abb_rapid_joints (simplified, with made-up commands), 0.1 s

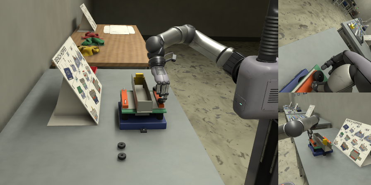R joints 122 51 69 110 -43 -62 -49, 409 -46 122, -1 -2 -100, -12 99 -2, 20, tips 13 17 105, 13 61 105, 5 37 62, -9 34 55. Torso joints 636. Base. Camera 617 876 522, -12 -92 -38, -99 11 4
MoveAbsJ [121.9,50.8,68.5,109.8,-43.4,-62.0,-49.3], v10, fine, tool0;
g_MoveTo 19.9;
Set_thumb [12.5,16.5,104.6];
Set_index [12.9,61.4,105.4];
Set_middle [5.2,36.7,62.1];
Set_ring [-8.7,34.0,55.3];
Set_torso [635.7];
Set_base [0.0,0.0,0.0];

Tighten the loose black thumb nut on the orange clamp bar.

MoveAbsJ [111.6,39.4,75.9,94.1,-36.9,-85.4,-85.2], v800, fine, tool0;
g_MoveTo 20.2;
Set_thumb [12.7,16.5,104.6];
Set_index [13.5,61.0,105.4];
Set_middle [5.1,36.3,62.6];
Set_ring [-8.7,34.0,54.7];
Set_base [-0.1,-0.1,0.0];
